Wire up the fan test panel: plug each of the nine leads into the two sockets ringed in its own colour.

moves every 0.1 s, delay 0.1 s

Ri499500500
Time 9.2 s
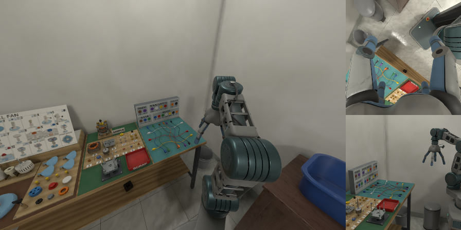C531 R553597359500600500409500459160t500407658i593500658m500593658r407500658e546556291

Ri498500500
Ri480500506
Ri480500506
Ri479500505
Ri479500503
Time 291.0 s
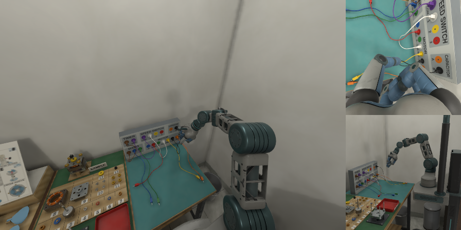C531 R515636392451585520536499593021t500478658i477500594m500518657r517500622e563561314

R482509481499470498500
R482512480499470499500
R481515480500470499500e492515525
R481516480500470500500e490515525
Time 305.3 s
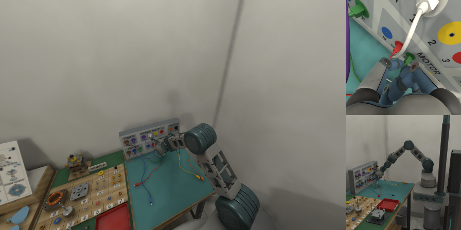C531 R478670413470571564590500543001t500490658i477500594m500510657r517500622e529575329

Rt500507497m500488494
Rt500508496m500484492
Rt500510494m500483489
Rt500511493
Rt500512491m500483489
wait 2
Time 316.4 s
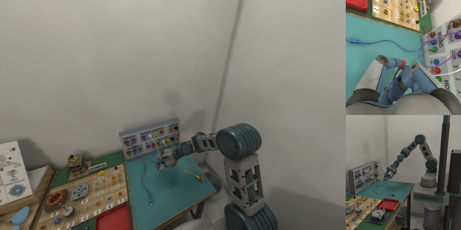C531 R482658365435573521530500595007t500483657i477500594m500508657r517500622e553563312

R521477527500528500500
R516478531501527500500e504494478
R512480533501526500500e499498487
R508480535501525501500
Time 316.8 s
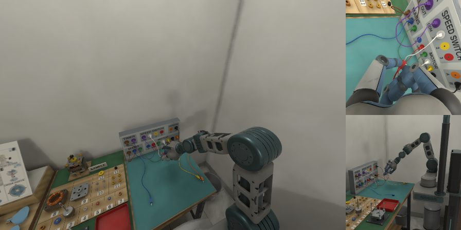C531 R491649378447573544564500576007t500483657i477500594m500508657r517500622e556558301

R503482538501523501500
R499486540502519500500
R496489540502514500500
R494493540501509500500
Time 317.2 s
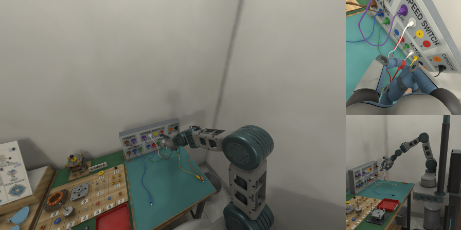C531 R493642394462571559584500554007t500483657i477500594m500508657r517500622e553558303

R492497539501505500500
R490501535501503500500
R489502531
R490504525
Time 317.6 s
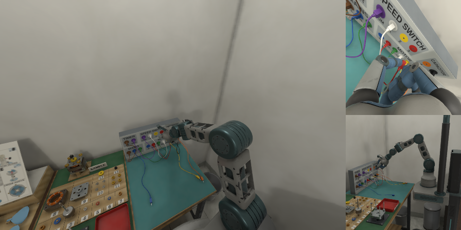C531 R490641409466571562588500548007t500483657i477500594m500508657r517500622e547561313

R492505520
R495504513
R496503508
hold
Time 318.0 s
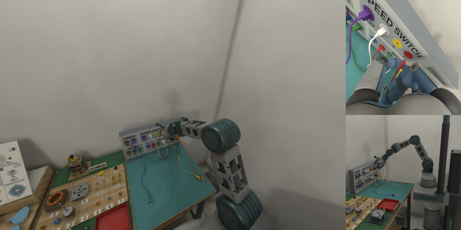C531 R487642417466571562588500547007t500483657i477500594m500508657r517500622e543564320

R499500501
hold
hold
hold
R498501503500504500500
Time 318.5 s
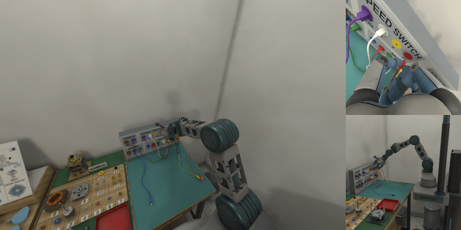C531 R486643417466570563588500548007t500483657i477500594m500508657r517500622e542564321

R497501506499506500500
R495501507499505500500
R498500506500503500500
R499500503
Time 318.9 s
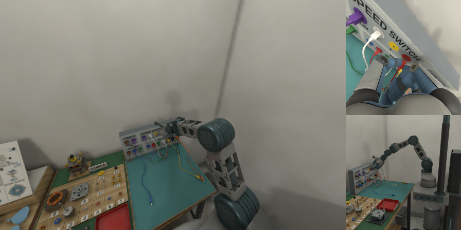C531 R485643419470571564591500542007t500483657i477500594m500508657r517500622e540565323

hold
hold
hold
R498501505
R496502508
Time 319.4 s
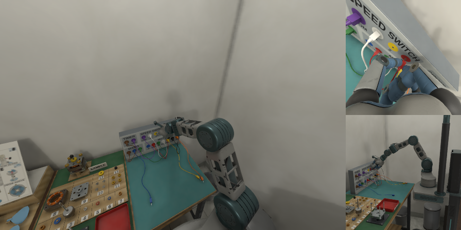C531 R485643420470571564591500542007t500483657i477500594m500508657r517500622e539565323

R497502508
hold
Rt500502501m500499500
Rt500503501m500498500
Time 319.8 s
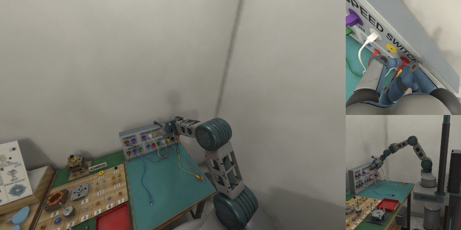C531 R484643422470571564591500542007t500483657i477500594m500508656r517500622e538566325

Rt500505500m500497499
Rt500496499m500508500
Rt500491497m500508500
Rt500489497m500508500
